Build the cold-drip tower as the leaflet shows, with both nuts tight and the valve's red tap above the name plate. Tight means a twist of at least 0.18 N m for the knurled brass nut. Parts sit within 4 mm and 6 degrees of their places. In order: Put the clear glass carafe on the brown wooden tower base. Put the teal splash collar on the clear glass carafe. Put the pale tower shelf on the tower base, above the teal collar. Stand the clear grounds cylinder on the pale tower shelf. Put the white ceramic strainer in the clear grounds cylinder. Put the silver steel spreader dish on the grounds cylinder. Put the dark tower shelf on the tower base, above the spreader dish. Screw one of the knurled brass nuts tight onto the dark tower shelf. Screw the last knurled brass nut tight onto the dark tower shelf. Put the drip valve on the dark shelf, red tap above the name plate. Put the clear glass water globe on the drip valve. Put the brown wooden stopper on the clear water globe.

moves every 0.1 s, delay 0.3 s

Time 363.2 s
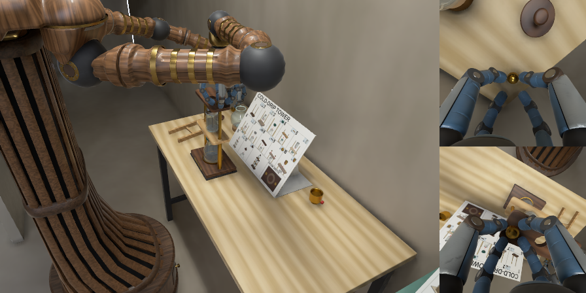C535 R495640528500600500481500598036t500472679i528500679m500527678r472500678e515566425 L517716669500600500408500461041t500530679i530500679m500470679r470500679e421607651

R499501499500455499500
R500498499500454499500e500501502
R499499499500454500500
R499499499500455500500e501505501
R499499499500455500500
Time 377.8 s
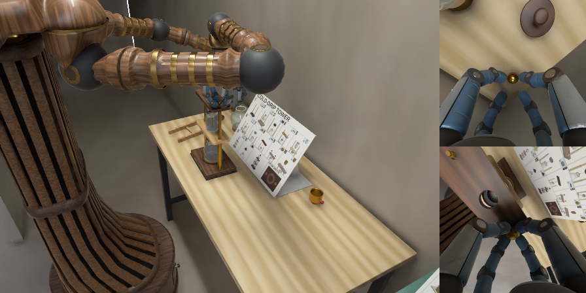C535 R495641528500600500556500417020t500481678i520500677m501521678r480500677e515568426 L517716669500600500408500461041t500530679i530500679m500470679r470500679e420608652

hold
R499498499
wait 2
Rt500504498i495499498m500493497r506500497
Rt500501500i499500500m500499500r501500500
R499497499t500499500i501500500m500501500r499500500
R499497499500496500500t500498500i502500500m500502500r498500500
R499498499500479500500t500498499i502500499m500502499r498500499
R499498499500462500500t500497499i503500499m500503499r497500499e501504501
R499499499500455500500t500497500m500503500r497500500
R499500499500454500500t500496500i503500500m500503500e500503503
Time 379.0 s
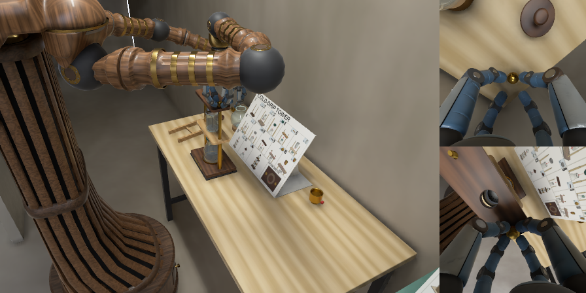C535 R495641528500600500558500419024t500479678i522500678m501522679r478500678e515568426 L517716669500600500408500461041t500530679i530500679m500470679r470500679e420608652

R499501499500454500500t500497501i503500501m500503500r497500501
R500498499500454500500t500497501m500503500r497500501
R499498499500454500500t500498501i502500502r497500501e501504501
R499500499500455500500i502500501m499501501
R499500499500455500500e500502502
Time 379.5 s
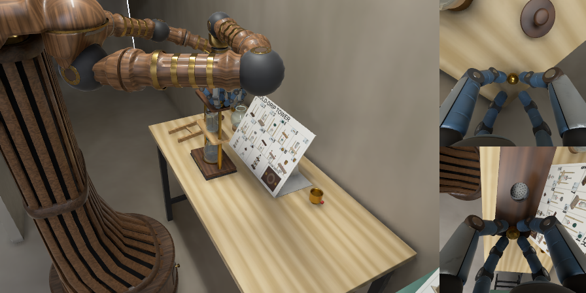C535 R495641528500600500599500486032t500474678i525500677m501526678r475500677e515570426 L517717669500600500408500461041t500530679i530500679m500470679r470500679e420609652

R499501499500454500500
R500498500500454499500e501503501
R499498499500454500500t500499500
R498501498500454500500
R499501498500455500500e500504502
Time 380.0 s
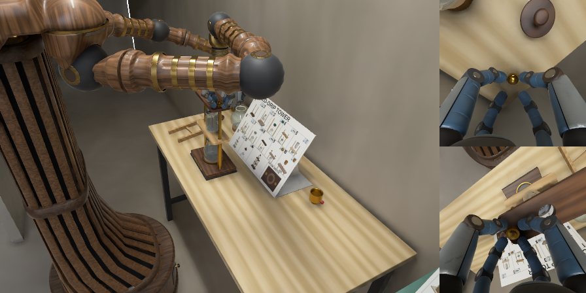C535 R495641528500600500574500568036t500472679i528500678m500528679r472500678e515572426 L517717669500600500408500461041t500530679i530500679m500470679r470500679e420609652

R500499499500455499500
R499499500500454500500
R499499499500454500500e500501503
R499499499500455500500
R499499499500455500500
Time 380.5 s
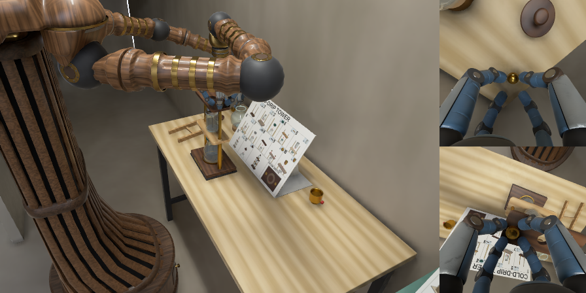C535 R495641528500600500495500600037t500472679i528500678m500528679r472500678e515573425 L517716669500600500408500461041t500530679i530500679m500470679r470500679e420608651

R499499499500454500500e501504501
R499500499500454499500
R499500499500454499500e501503501
R499500499500455500500e501502501
R499499499500455500500
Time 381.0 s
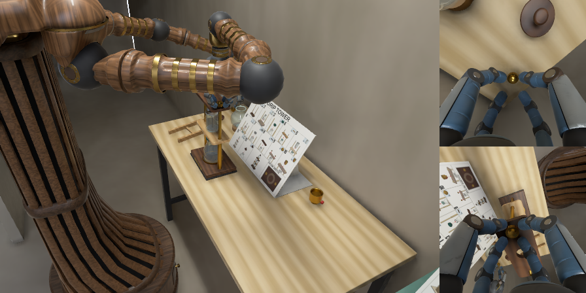C535 R495640528499600500420500559037t500472679i528500678m500528679r472500678e516574426 L517716669500600500408500461041t500530679i530500679m500470679r470500679e420608651

R499499499500454500500e501502500
R499500499500454500500
R499500499500455500500e501502500
R499499499500455500500
R500499498500454500500
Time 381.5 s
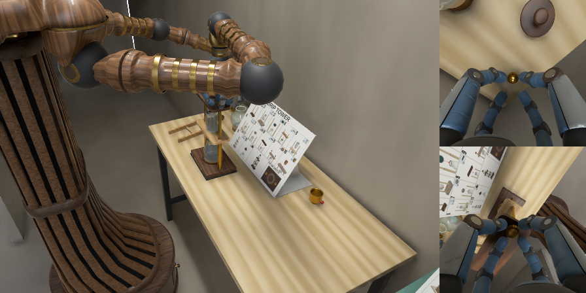C535 R495640528500600500403500476037t500472679i528500678m500528679r472500678e516575426 L517716669500600500408500461041t500530679i530500679m500470679r470500679e420608651

R499500499501454500500e500502499
R499500499501454500500
R499499499500455500500
R499499499500467500500
R499499499500485500500
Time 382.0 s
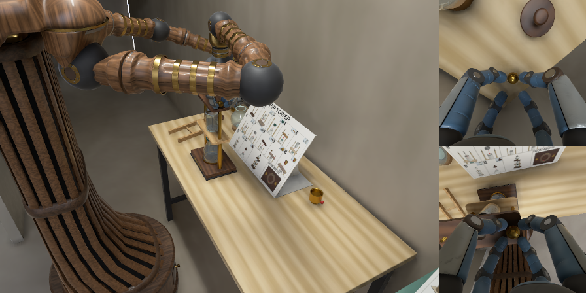C535 R495641528500600500457500410037t500472679i528500678m500528679r472500678e516576426 L517716669500600500408500461041t500530679i530500679m500470679r470500679e420608652

hold
hold
hold
hold
R500500499
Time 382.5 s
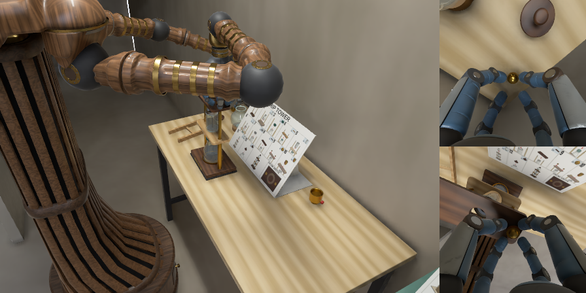C535 R495641528500600500504500400037t500472679i528500678m500528679r472500678e516577426 L517716669500600500408500461041t500530679i530500679m500470679r470500679e420608652

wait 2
R499500499m500499500
R499501499t500506501i495500501m500495500r505500501
R499501499t500510501i490500501r509500501
Rt500505500i495500500m500495500r505500500
R499500499500503500500t500505499i493500499m500494499r506500499e500499501
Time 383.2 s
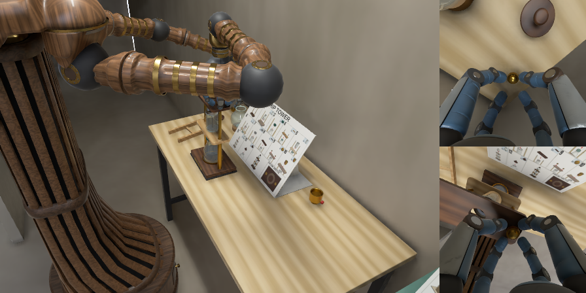C535 R495641528500600499504500400037t500472679i528500678m500528679r472500678e516577426 L517716669500600500408500461041t500530679i530500679m500470679r470500679e420608652

R499500499500520500500i497500499m500497500r502500499e501498500
R499500499500538500500t500507497i490500496m500493496r509500496
R499500499500546500500t500511495i484501492m500486492r516500492
R499500499500548500500t500515492i478502487m499481488r521500488e500499500
R498500498500548500500t500515492i478502487m499480488r521499487
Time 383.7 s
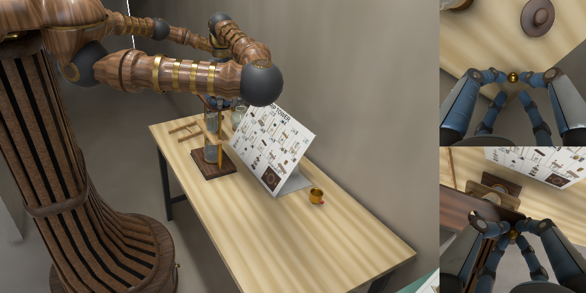C535 R495641528500600500491499400023t500480679i521499680m500522679r479500679e516576426 L517716669500600500408500461041t500530679i530500679m500470679r470500679e420608652

R498500498500547500500t500513493i479502488m499482490r520499489
R498499499500547500500i481502489m499483491r518499490e501499501
R498499499500547500500m499484491
R498499499500547500500
R498499499500547500500t500512493i482503490e500501501
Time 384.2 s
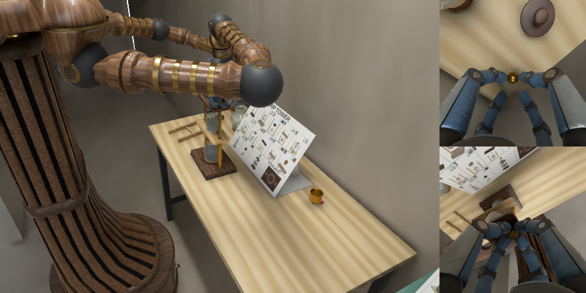C535 R495641528500600500416500445019t500482678i519499679m500520678r481500678e516577426 L517716669500600500408500461041t500530679i530500679m500470679r470500679e420608652

R498499499500547500500
R498499499500547500500m499485491r517499490e501498501
R498499500500548500500m500484491r518499490
R498499500500548500500
R498499500501547501500t500513493i481503489m500483491r519499489e500500500
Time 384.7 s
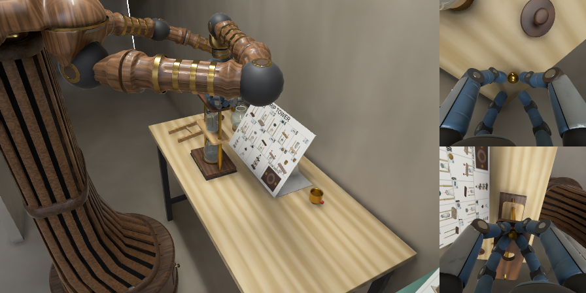C535 R495641528500600500405500532019t500482678i519499679m500521678r481500678e516576426 L517716669500600500408500461041t500530679i530500679m500470679r470500679e420608652

R498499500501547500500
R498499500500547500500
R499499500500547500500e501501501
R499499500501547500500
R499500500501542500500e500500501
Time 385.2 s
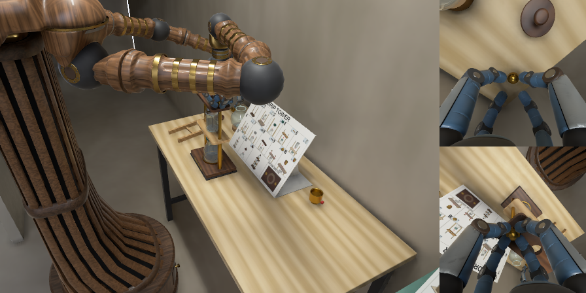C535 R495642527500600500468500595019t500482678i519499678m500521678r480500678e515575425 L517716669500600500408500461041t500530679i530500679m500470679r470500679e420608652

R499500500500524500500
hold
hold
hold
R499499500501519500500
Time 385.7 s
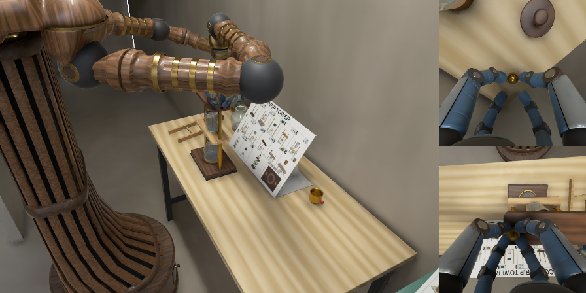C535 R495642527500600500541500591019t500482678i519499678m500521678r480500678e516574426 L517716669500600500408500461041t500530679i530500679m500470679r470500679e420608651

R499499500501535500500e500501500
R499499500500526500500i482503490m500484491
hold
hold
R500499500501500500500
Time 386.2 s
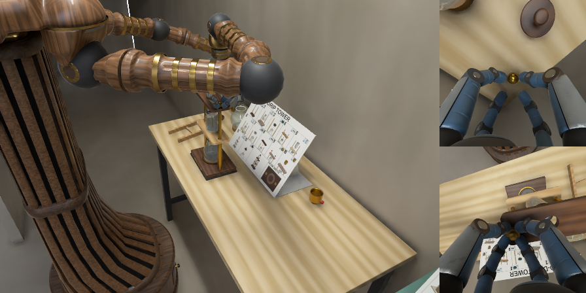C535 R495642527500600500563500577019t500482678i519500678m500521678r480500678e516574426 L517716669500600500408500461041t500530679i530500679m500470679r470500679e420608651

R500499500501503500500
R499499500500519499500
R499499500500533499500e501500502
R500499500500525500500
hold
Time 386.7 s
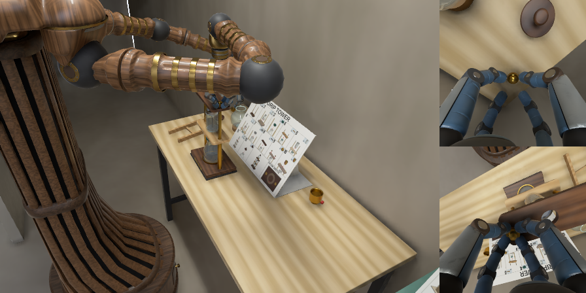C535 R495642528500600500571500570019t500482678i519500678m500521678r480500678e515574425 L517716669500600500408500461041t500530679i530500679m500470679r470500679e420608651

hold
Ri482505490m499484491r519498489
R500500500501503499500
R500500500500520499500e500499500
R500499500500534500500
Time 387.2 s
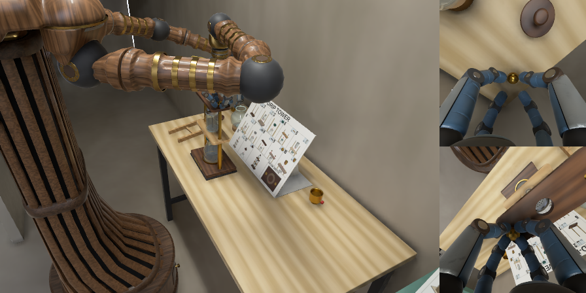C535 R495642528500600500590500544019t500482678i519499678m500521678r480501678e516574426 L517716669500600500408500461041t500530679i530500679m500470679r470500679e421608651

R500499500500525500500
hold
Ri483505490
hold
R500499499500503499500
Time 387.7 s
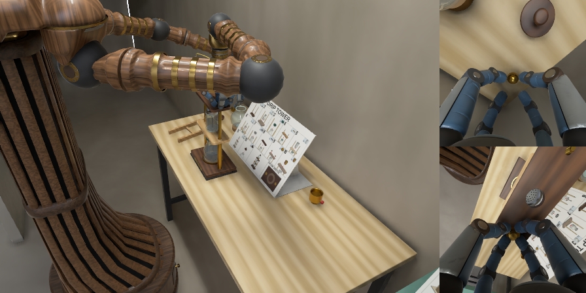C535 R495642528500600500599500512019t500482678i519499678m500521678r480501678e516574426 L517716669500600500408500461041t500530679i530500679m500470679r470500679e421608651

R500499499500520499500e500496502
R500499500500534500500
R500499500500525500500
Rm498483491r519496489
R500499499
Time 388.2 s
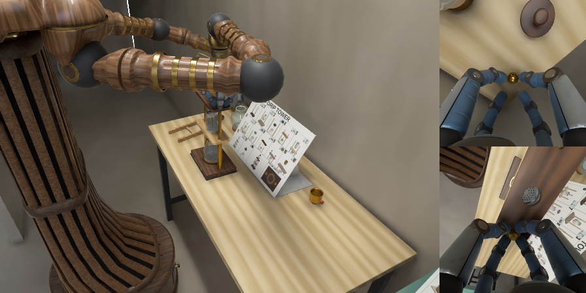C535 R495642528500600500600500498019t500482678i519500678m500521678r480501678e516573426 L517716669500600500408500461041t500530679i530500679m500470679r470500679e420608651

Ri482507491m497483491r519495489
R500499499500503500500
R500499499500514500500
R500499499500524500500e500497502
R500500499500518499500i483508490m496483491r519494489
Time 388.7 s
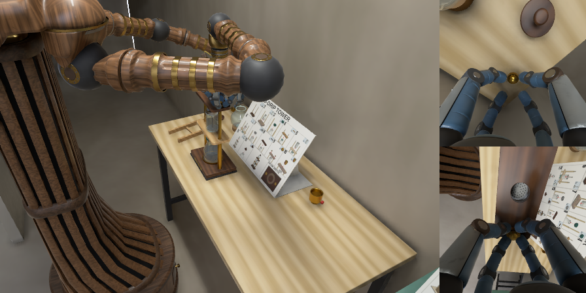C535 R495642528500600500597500476020t500482678i519499678m501521678r481502678e516573426 L517716669500600500408500461041t500530679i530500679m500470679r470500679e420608652

hold
R500500499500502500500t500512493i483510490m494484491r518493489
hold
R500499499500502500500i484510491r518492490
R500499499500508500500i483510490m493483490r519492489
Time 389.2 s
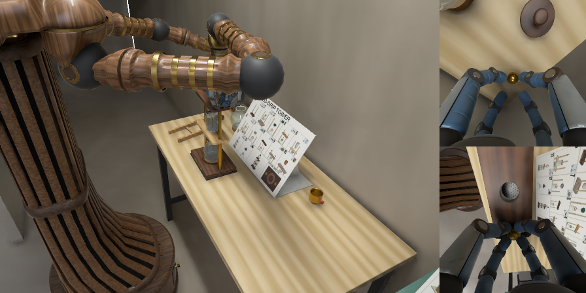C535 R495642528501600500589499454020t500482678i519498679m502522678r481503678e516572426 L517716669500600500408500461041t500530679i530500679m500470679r470500679e420608652

R500499499500514500500
R500499499500511500500
Ri482511490m493482490r520491489
hold
hold
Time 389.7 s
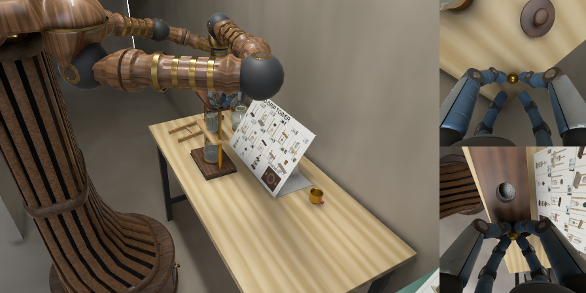C535 R495642528500600500583500444020t500482678i519499679m502522678r481503678e516572426 L517716669500600500408500461041t500530679i530500679m500470679r470500679e420608652

Rt500507497i491504496m496491496r510496495 L499503499
Rt500501500i499500500m500499500r500500499 L498508499
Rt500499500i501500500m500501500r499500500 L498515499
R500499499t500498500i502500500m500502500r498500500 L499519500
R500494499t500498499i502501499m499502499 L499516500
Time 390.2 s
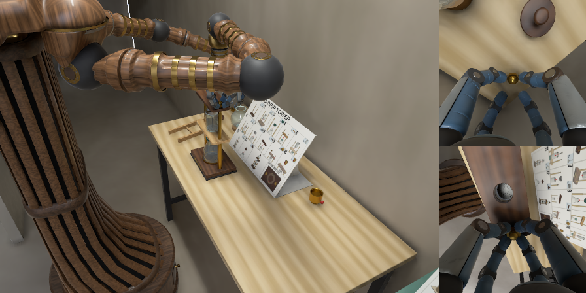C535 R495641528500600500581500442020t500482679i520498679m502522679r480503679e516572426 L517718669500600500408500461041t500530679i530500679m500470679r470500679e420609651

R501487498t500498499i503501499m499503499r498499499 L499510500
R504480495500498498500t500491499i508501500m499508500r491498499 L499504499
R510478490500495496500t500485500i514501500m499514500r486498500
R522488484499489492500t500482501i518501501m499518501r482498501e495486485
R533501477499483488500t500485501i516501501m499515501r485499501e492490476
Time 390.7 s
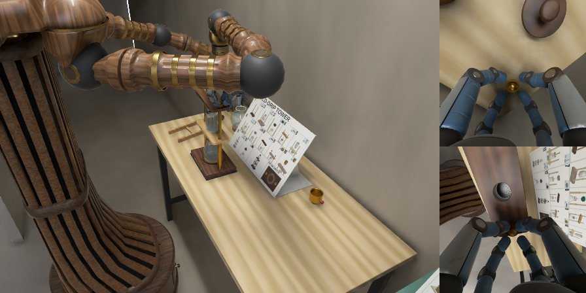C535 R496638527501600500581500442027t500478678i523498678m502525678r478502678e515571426 L517725670500600500408500461040t500530679i530501679m500470679r470501679e422614648

R539507471499479485500m499508501
R541508468500478483500t500496500 Lt500501501m501499501
R542508468500478483500e482501457
R542509469499478483500e479499454 Li501499501
R542511470499478483500e476503453
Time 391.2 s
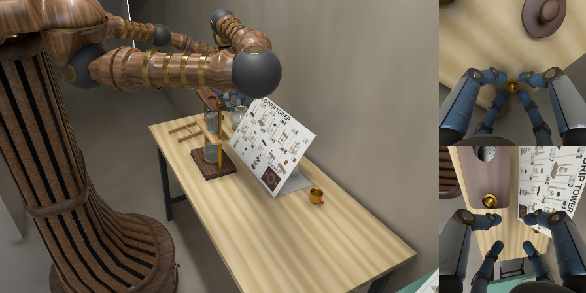C535 R512635516521598502593481467067t500457679i543500679m500543679r458500679e511565414 L517725669500600500408500461040t500530679i530500679m500470679r470500679e422614648

R541512471499478484500e474509455
R541514473497479493500e478505465 Lt500502500
R543517473495480503500e484500478 Li502499500
R545519475492481510500
R544522477490482514500 Lt500501501
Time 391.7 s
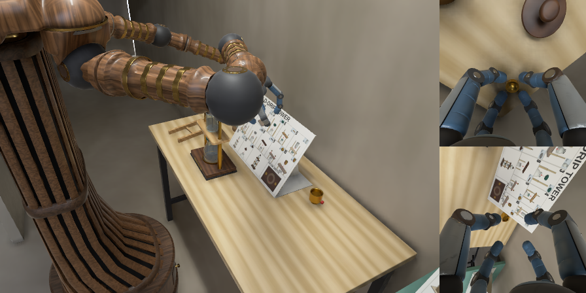C535 R536641500544589514589455507067t500456679i544500679m500543679r457500679e499566389 L517725669500600500408500461040t500529679i530500679m500470679r470500679e423614648

R543524480490482515500 Lt500501501i502499501
R542528481489481516500
R540531484489481515500 Li501500501
R537535488490480513500 Lm501498500
R532540492493478507500e521524540
